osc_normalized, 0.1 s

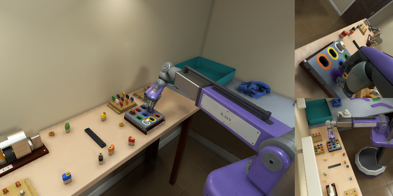R 636 172 69, 12 11 -99, -53 85 3, 12, tips 16 34 122, 24 62 123, 6 60 123, -8 28 65, -17 30 57. Base. Camera -134 577 684, 76 -37 -54, -39 -92 8

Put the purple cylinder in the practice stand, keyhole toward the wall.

[0.000, 0.000, -0.012, 0.000, 0.000, 0.000, 0.99, 0.000, 0.000, 0.000, 0.000, 0.000, 0.000, 0.000, 0.000, 0.000, 0.000, 0.000, 0.000, 0.000, 0.000, 0.000, 0.000, 0.000, 0.000]
